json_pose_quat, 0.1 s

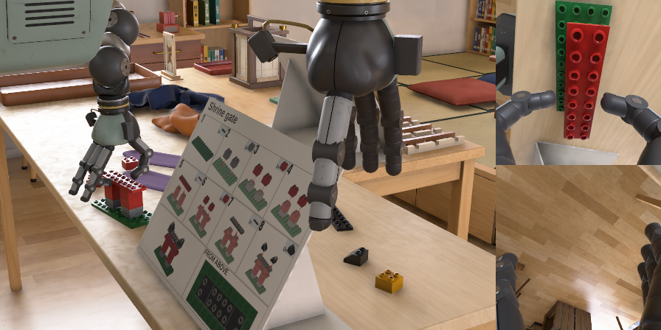R 202 -504 1115, 1 -1 -100, 82 58 0, 126, tips 0 -75 145, 23 74 147, 0 74 147, -23 74 147. L 271 299 847, 4 0 -100, 98 17 4, 42, tips 0 31 129, 23 -93 137, 0 -28 130, -23 -92 138. Base. Camera -175 -981 1336, 47 82 -32, 87 -50 -1
{"right": {"position": [0.202, -0.504, 1.115], "rotation": [0.006, 0.460, 0.888, 0.000], "gripper": 0.126, "thumb": [0.000, -0.075, 0.145], "index": [0.023, 0.074, 0.147], "middle": [0.000, 0.074, 0.147], "ring": [-0.023, 0.074, 0.147]}, "left": {"position": [0.271, 0.299, 0.847], "rotation": [0.014, 0.644, 0.765, 0.011], "gripper": 0.042, "thumb": [0.000, 0.031, 0.129], "index": [0.023, -0.093, 0.137], "middle": [0.000, -0.028, 0.130], "ring": [-0.023, -0.092, 0.138]}, "base": [0.000, 0.000, 0.000]}

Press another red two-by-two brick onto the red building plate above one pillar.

{"right": {"position": [0.202, -0.503, 1.115]}, "left": {"gripper": 0.044, "thumb": [0.000, 0.032, 0.129], "index": [0.023, -0.102, 0.130], "middle": [0.000, -0.030, 0.130], "ring": [-0.023, -0.100, 0.132]}}
